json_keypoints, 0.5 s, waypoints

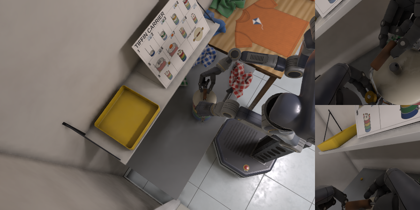R 403 107 301, -31 85 -44, 94 34 0, 9, tips 15 30 125, 15 64 125, 6 43 74, -10 40 66, -21 39 60. L 353 194 255, 0 0 -100, -99 -17 0, 14, tips 15 -32 124, 25 -62 126, 6 -60 125, -10 -43 55, -22 -42 51. Base. Camera 207 579 1484, 29 -21 -93, -82 -55 -13
{"right": {"points": [440.2, 5.1, 353.8, 389.8, 101.6, 301.3, 417.0, 111.5, 301.4], "thumb": [14.7, 29.5, 124.7], "index": [15.1, 63.8, 125.1], "middle": [6.5, 43.2, 73.9], "ring": [-9.7, 40.1, 66.0], "little": [-21.3, 39.2, 59.6]}, "left": {"points": [353.0, 194.4, 374.6, 336.6, 191.3, 254.5, 370.4, 197.2, 254.6], "thumb": [14.6, -31.6, 123.9], "index": [24.8, -61.7, 125.6], "middle": [5.7, -60.3, 125.1], "ring": [-10.4, -43.2, 55.5], "little": [-22.1, -42.0, 50.6]}, "base": [0.0, 0.0, 0.000]}

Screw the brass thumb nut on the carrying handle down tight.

{"right": {"points": [440.2, 5.3, 353.7, 390.6, 102.1, 301.2, 416.2, 111.4, 301.3], "thumb": [15.1, 31.2, 123.6], "index": [14.7, 63.6, 125.0], "middle": [6.4, 43.1, 73.9], "ring": [-9.7, 40.1, 65.6], "little": [-20.9, 39.4, 58.7]}, "left": {"points": [353.4, 194.6, 374.4, 329.8, 190.3, 254.4, 377.6, 198.5, 254.5], "thumb": [14.8, -24.7, 124.2], "index": [24.5, -69.0, 125.8], "middle": [5.7, -68.4, 125.5], "ring": [-10.4, -41.7, 58.5], "little": [-22.1, -40.5, 53.1]}}
